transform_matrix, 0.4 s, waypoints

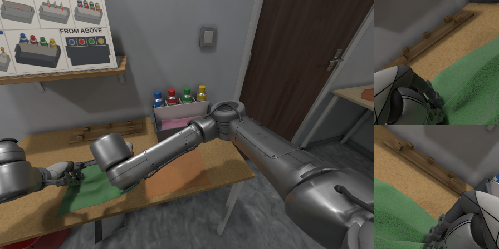R 542 119 59, 0 5 -100, 100 -2 0, 0, tips 18 44 133, 26 55 136, 6 59 133, -11 51 132. L 543 303 16, 1 -3 -100, -100 2 -1, 0, tips 20 -57 131, 25 -72 135, 6 -65 134, -11 -66 131. Base. Head -15 38. Camera 139 -20 546, 76 -21 -62, -26 -97 0
right matrix: 0.023 1.000 0.004 0.542 0.998 -0.023 0.050 0.119 0.051 0.003 -0.999 0.059; gripper: 0.000; thumb: 0.018 0.044 0.133; index: 0.026 0.055 0.136; middle: 0.006 0.059 0.133; ring: -0.011 0.051 0.132
left matrix: -0.023 -1.000 0.009 0.543 -0.999 0.023 -0.034 0.303 0.033 -0.010 -0.999 0.016; gripper: 0.000; thumb: 0.020 -0.057 0.131; index: 0.025 -0.072 0.135; middle: 0.006 -0.065 0.134; ring: -0.011 -0.066 0.131
base: 0.000 0.000 0.000
head: -0.262 0.663

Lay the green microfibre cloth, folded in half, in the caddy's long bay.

right matrix: 0.023 1.000 0.005 0.542 0.998 -0.023 0.050 0.120 0.050 0.003 -0.999 0.059; thumb: 0.022 0.076 0.116; index: 0.019 0.031 0.124; middle: 0.006 0.054 0.131
left matrix: -0.023 -0.999 0.024 0.544 -0.999 0.023 -0.030 0.303 0.030 -0.024 -0.999 0.022; gripper: 0.012; thumb: 0.016 -0.036 0.134; index: 0.025 -0.064 0.135; middle: 0.006 -0.064 0.135; ring: -0.011 -0.064 0.131
